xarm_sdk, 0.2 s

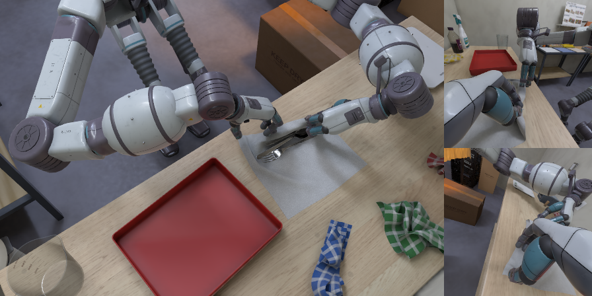R 647 -66 892, -1 -1 -100, 31 95 -1, 56, tips 21 19 153, 30 96 155, 6 96 154. L 727 86 914, -58 -1 -81, -2 100 0, 0, tips 22 -55 149, 29 -67 153, 6 -67 153. Base. Camera 1069 -467 1790, -41 29 -87, 58 82 0
right.set_servo_cartesian([646.7, -66.1, 892.2, -179.1, -0.3, 161.8])
right.set_gripper_position(403)
right.move_thumb(21.1, 19.4, 153.3)
right.move_index(29.7, 96.1, 154.6)
right.move_middle(5.9, 96.5, 154.5)
left.set_servo_cartesian([726.9, 86.4, 913.7, 179.8, -35.8, -178.9])
left.set_gripper_position(0)
left.move_thumb(21.7, -55.4, 149.1)
left.move_index(29.2, -67.1, 152.9)
left.move_middle(6.1, -66.6, 152.6)
base.move(0.0, 0.0, 0.0)

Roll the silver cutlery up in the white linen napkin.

right.set_servo_cartesian([646.8, -66.0, 885.3, -179.2, -0.4, 161.9])
right.move_thumb(20.4, 18.9, 153.3)
right.move_index(30.2, 96.4, 154.6)
right.move_middle(5.9, 96.6, 154.4)
left.set_servo_cartesian([727.2, 86.4, 913.6, 179.8, -35.8, -178.9])
left.move_thumb(25.0, -75.9, 139.5)
left.move_index(28.9, -49.6, 145.0)
left.move_middle(6.5, -60.5, 149.6)
